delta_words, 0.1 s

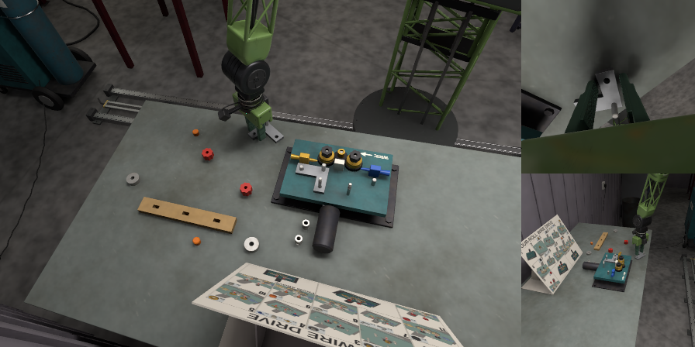R -88 797 646, 0 100 0, -63 0 78, 36. Base. Camera 1648, -8 84 54, 100 10 0

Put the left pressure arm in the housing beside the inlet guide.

R right 0 tipaway 0 close 23
